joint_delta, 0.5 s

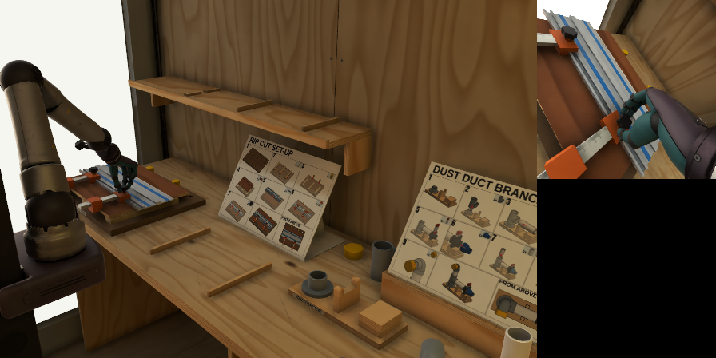R joints -77 36 -37 105 35 11 -8, 435 383 101, 0 0 -100, 88 47 0, 27, tips 13 25 124, 24 66 125, 6 68 125, -10 43 56, -22 42 51. Torso joints 646. Base. Camera -333 -1229 811, 62 69 -37, 74 -67 -1

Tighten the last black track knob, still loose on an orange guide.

R499500499500500501501511t502494500i500506500m500505500r500498508l500498505
